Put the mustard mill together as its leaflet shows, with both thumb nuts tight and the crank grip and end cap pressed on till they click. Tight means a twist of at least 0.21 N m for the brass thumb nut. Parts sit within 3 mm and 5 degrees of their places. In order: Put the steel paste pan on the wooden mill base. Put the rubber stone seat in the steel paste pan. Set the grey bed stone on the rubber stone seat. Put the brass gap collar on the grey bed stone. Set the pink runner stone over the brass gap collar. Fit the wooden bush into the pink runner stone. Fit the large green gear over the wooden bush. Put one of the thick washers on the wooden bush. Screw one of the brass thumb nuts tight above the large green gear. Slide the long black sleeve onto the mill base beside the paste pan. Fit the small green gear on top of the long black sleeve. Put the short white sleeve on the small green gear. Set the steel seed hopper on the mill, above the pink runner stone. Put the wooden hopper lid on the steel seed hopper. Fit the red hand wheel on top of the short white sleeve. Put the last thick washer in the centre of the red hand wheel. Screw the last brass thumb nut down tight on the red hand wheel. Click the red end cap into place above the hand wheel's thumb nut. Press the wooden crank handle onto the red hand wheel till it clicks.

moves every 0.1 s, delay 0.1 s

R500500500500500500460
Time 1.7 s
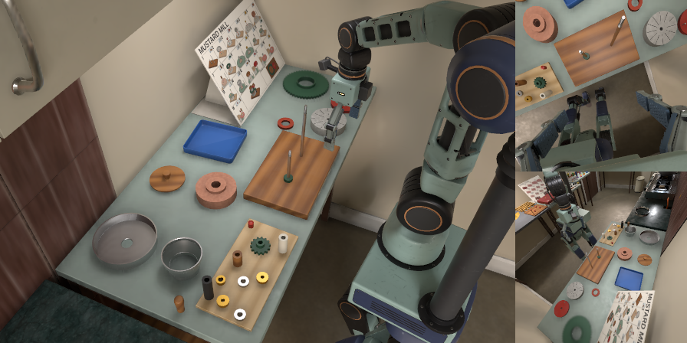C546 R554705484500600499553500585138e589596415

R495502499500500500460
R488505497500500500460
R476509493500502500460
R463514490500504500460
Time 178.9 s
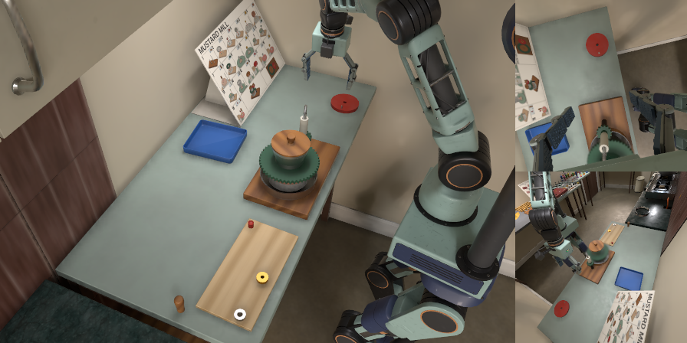C546 R555713553506599513593500463118e568612465

R523527540497500502500
R522528539497500502500
R522529539497501502500
R522531538497501502500
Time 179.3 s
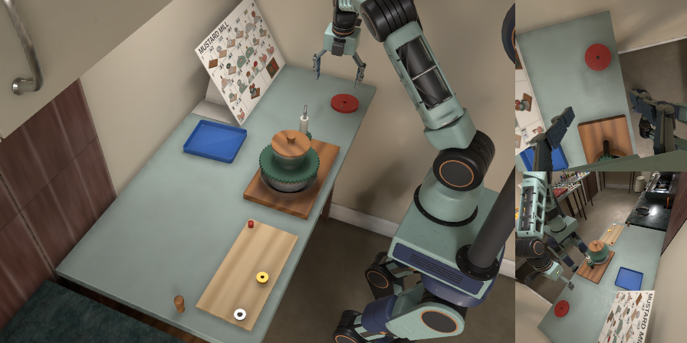C546 R564725571503600506593500462118e566623485

R521533537497500502500
R520534536498500502500
R519536536498500501500
R517537532498500501500
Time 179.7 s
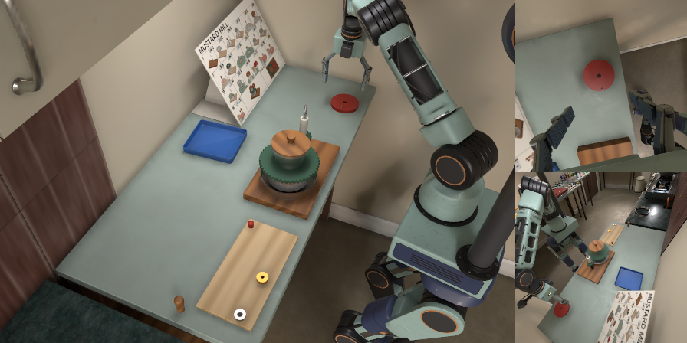C546 R573740587501600501593499463118e570639504

R515537528
R510529518
R504520509
R500510503
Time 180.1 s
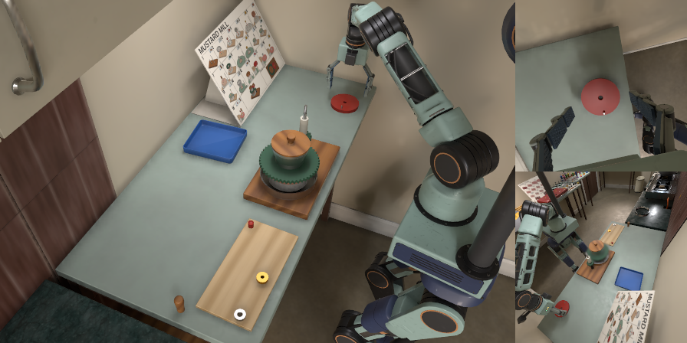C546 R578753595500600499593500462118e575651514

R500505501
hold
R499500500500500500500
hold
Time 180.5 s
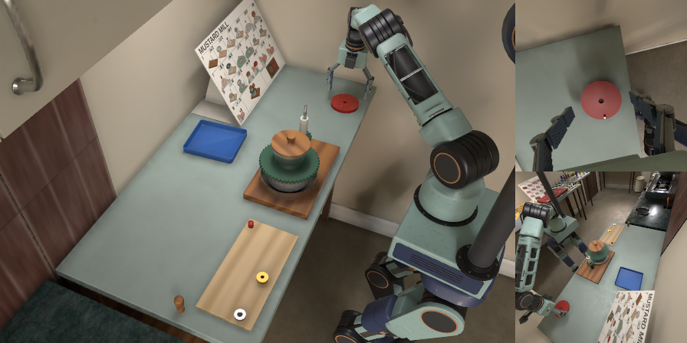C546 R578755596500600500593500462118e575651514

hold
hold
R499504499
R498509497
R497516497
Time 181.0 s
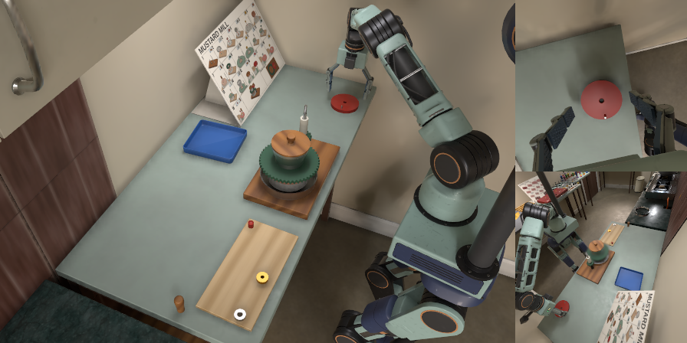C546 R578756595500600500593500462118e574652514

R499520499e496511503
R500518500e497511503
R500512500e499507502
R500506500e500503501
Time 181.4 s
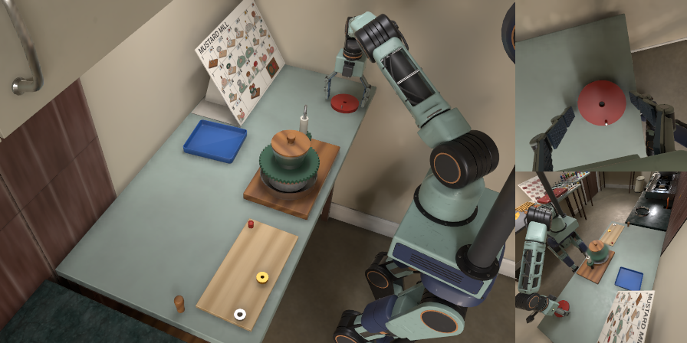C546 R577764595500600500593500462118e573656515

R500503500e500501501
hold
hold
R500500500500500500460
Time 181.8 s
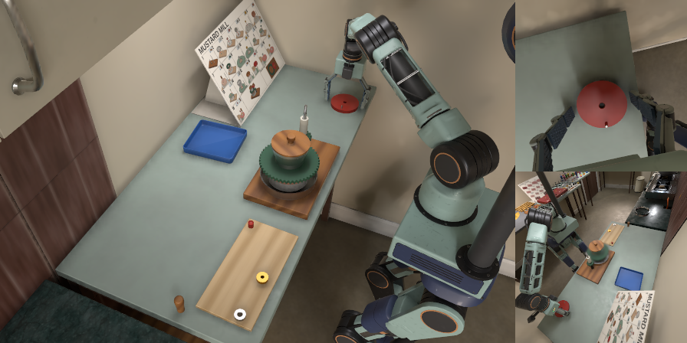C546 R577764595500600500593500462118e573656516

R500500500500500500460
R500500500500500500460
R501500500500500500460
R500500500500500501490
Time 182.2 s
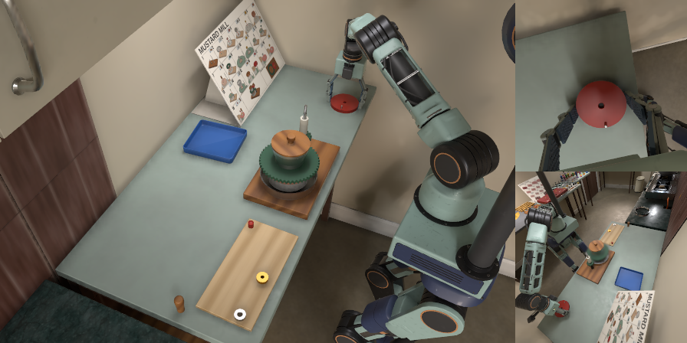C546 R577764595500600500593500462100e573656516

R500500500500500501490
R500500500500500500490
hold
hold
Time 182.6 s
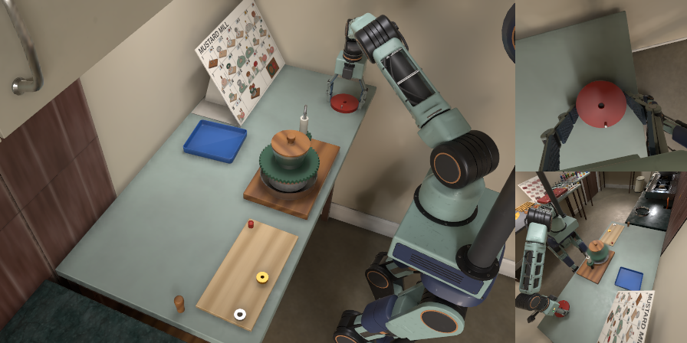C546 R577764595500600500593500462100e573656516

hold
hold
R500492500
R499483498500499500500
R495473493500492500500
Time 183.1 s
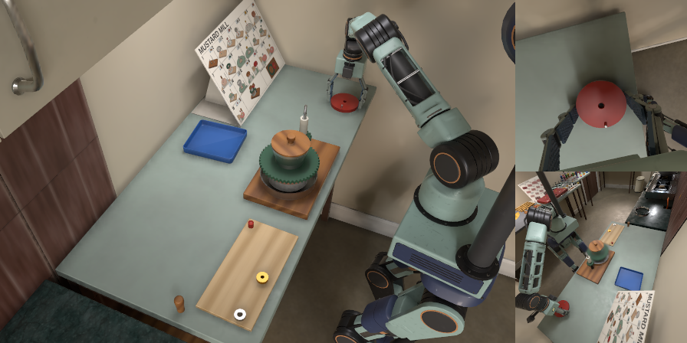C546 R577761594500600500593500463100e573654515

R491469487500484500500
R489469484500476500500
R488474482500471500500
R488478482499468500500
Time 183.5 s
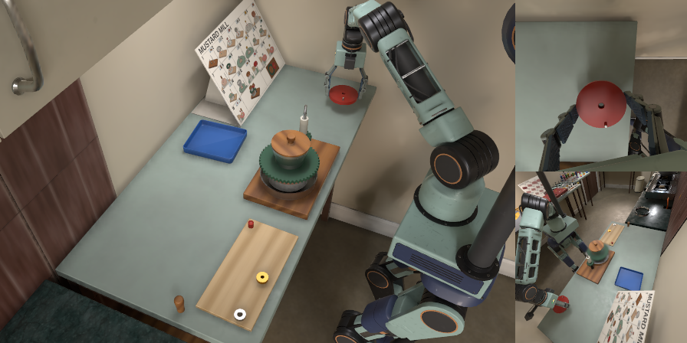C546 R573749588500600501600500496100e573642508

R487479482499467499500e499480485
R488481482500468499500e499481485
R488482483500468500500e502480485
R488481483499468500500
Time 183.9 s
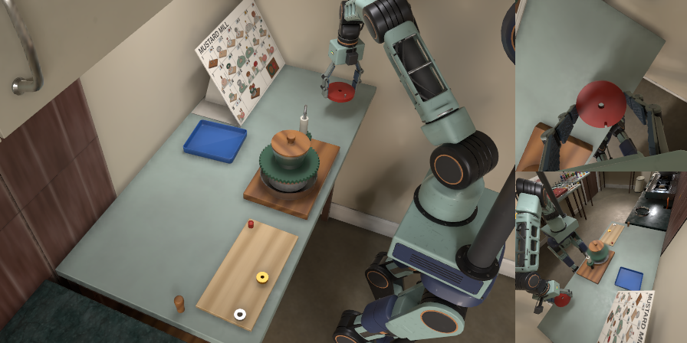C546 R568742581500600501592500539100e573634502

R489482483499468500500
R488483482500468500500
R488482482500467500500
R488482482500467500500
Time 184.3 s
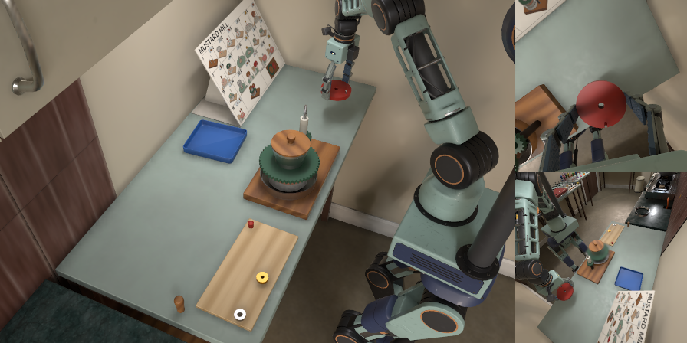C546 R562733572500600501557500582100e576624494

R488483482500468500500
R488484482500468499500
R488483483499468499500
R488483483499468500500
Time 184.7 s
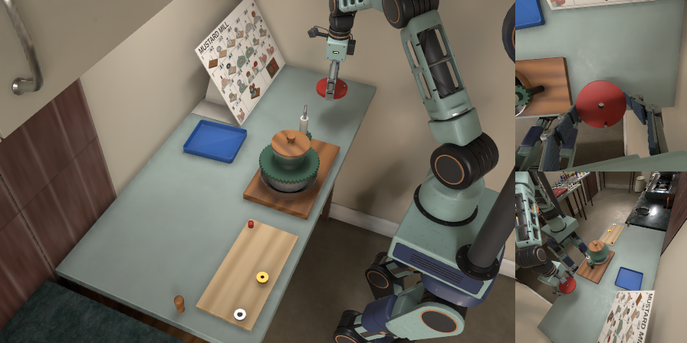C546 R558727565500600501517499599100e579619490

R489483483500468500500
R489483482500468500500
R488483482500468500500
R488482482500467500500
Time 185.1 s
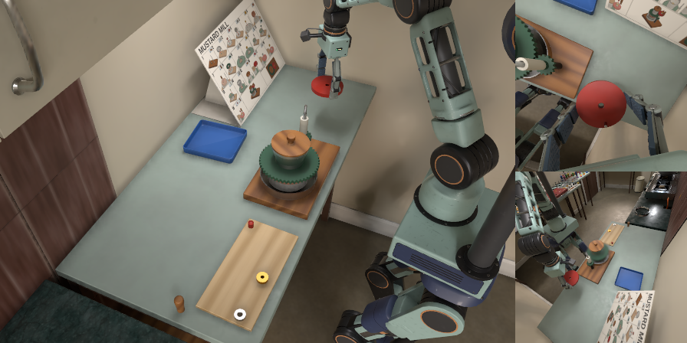C546 R552719557500600501462499592100e583612483

R488482482500468500500
R488481482500468500500
R488482482500468500500
R489481483499469499500
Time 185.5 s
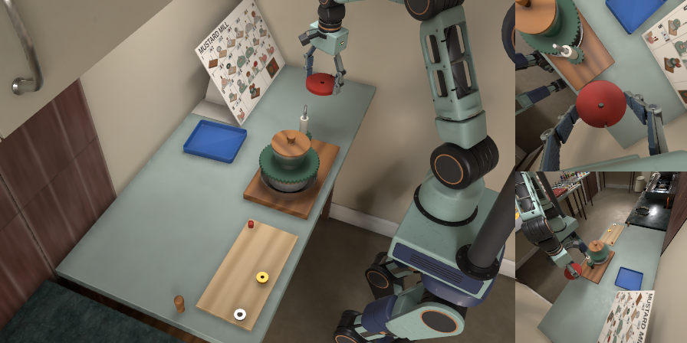C546 R547711549499600501423499563100e587608477

R489481484500471499500
R491484487500480500500
R493488490500490500500
R496493495499496500500
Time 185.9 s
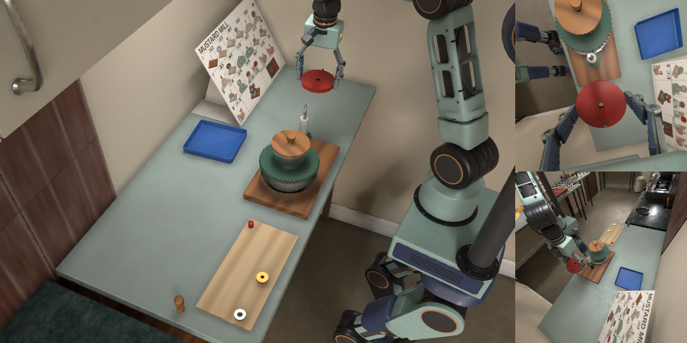C546 R543704543500600501407500536100e589605474

R498496498
hold
hold
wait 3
R497499493
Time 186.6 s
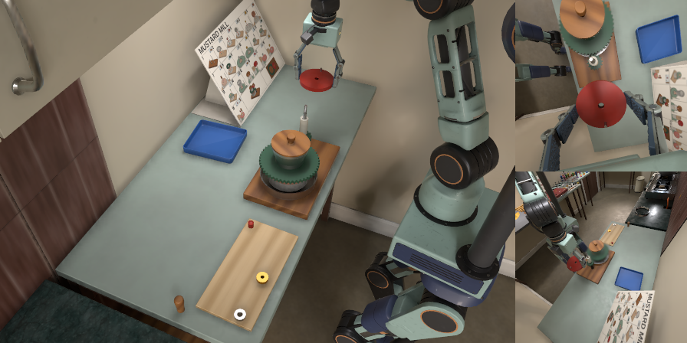C546 R542704543500600500407500536100e589605474

R494498485
R490495476
R487493470500501500500
R486493467
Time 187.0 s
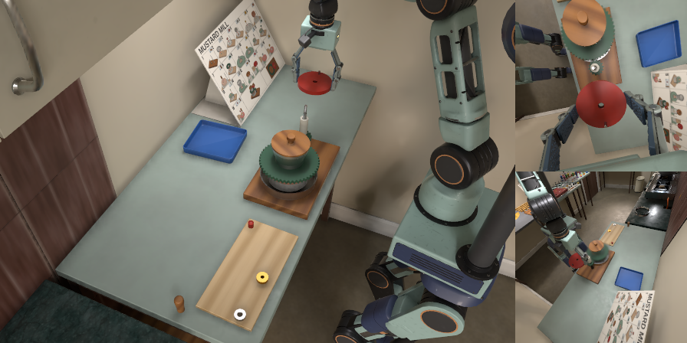C546 R539702535500600500407500536100e590603468

R487497468
R490505474
R492513482
R495516490
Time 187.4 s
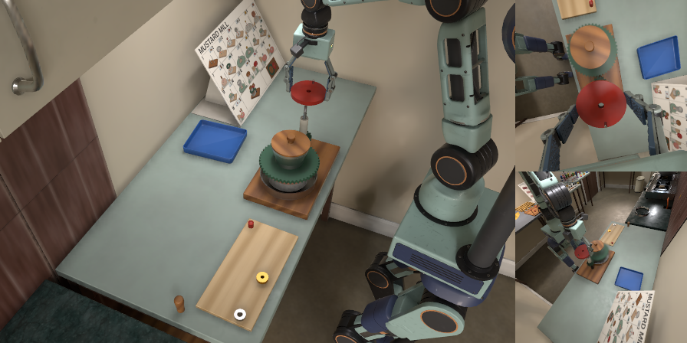C546 R534703522500600500407500537100e591601463

R498514496
R500513500
R501515501
R500521500
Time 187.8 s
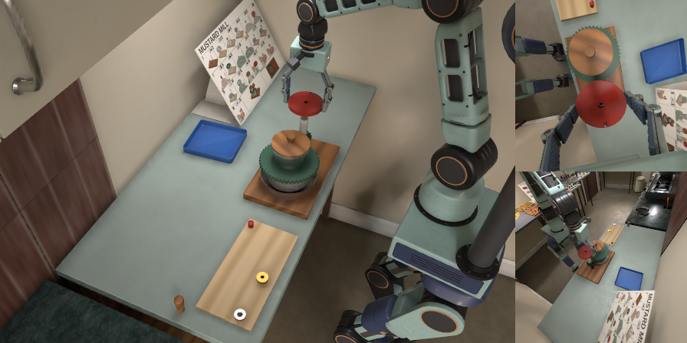C546 R533710521500600500407500536100e589602465

R500525500e491505504
R500521500
R500512500
R500505500
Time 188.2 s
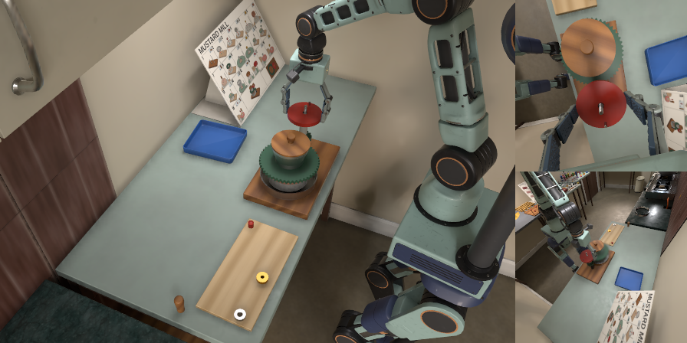C546 R533720521500600500407500537100e586604467

hold
hold
R500501500500501500511
hold
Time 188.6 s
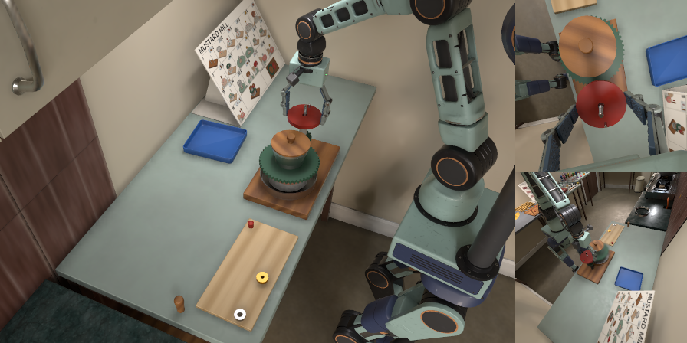C546 R533720521500600500407500537100e586604467

hold
hold
hold
hold
R500491499
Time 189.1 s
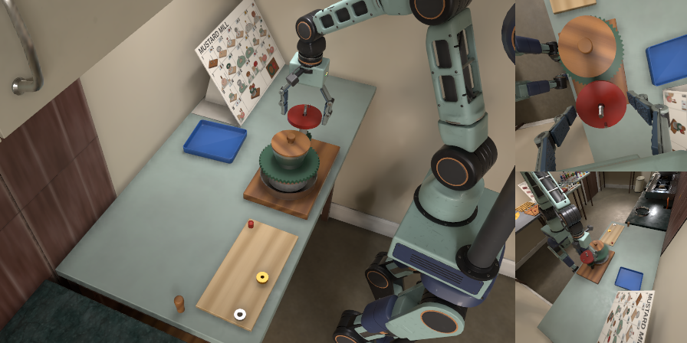C546 R533720521500600500407500537111e586604467

R499482498500500500460
R497472490500500500460
R494468480500500500460
R489472467500500500460
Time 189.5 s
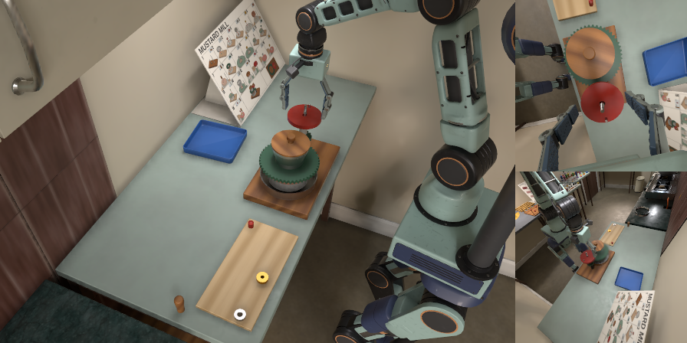C546 R532710517500600500407500537091e590602462

R485481456500500500460
R483492451500500500467
R483499449
R483504449
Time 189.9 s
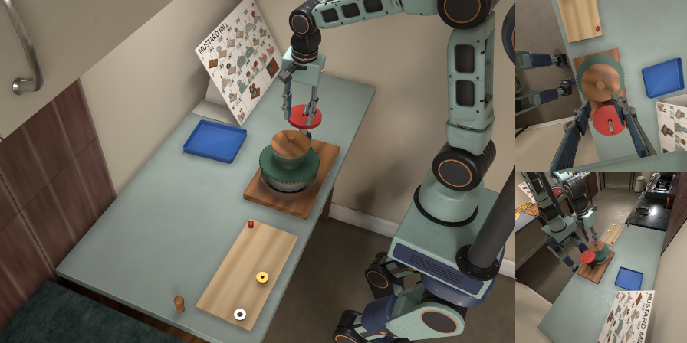C546 R525705496499600501407499537044e594599453

R483507450
R483509450
R483512449
R483513450
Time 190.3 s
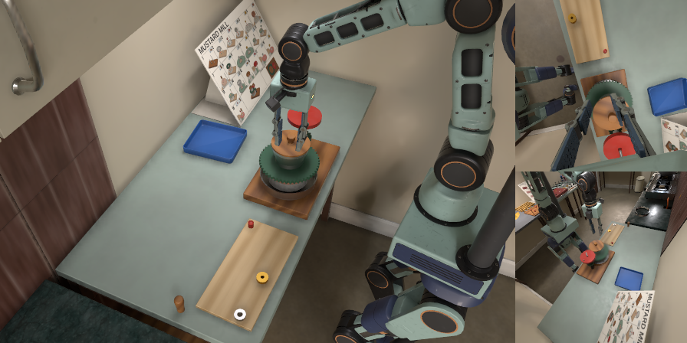C546 R518709474500600501407499537044e593599449

R484514450
R484516450
R484517452
R483518451
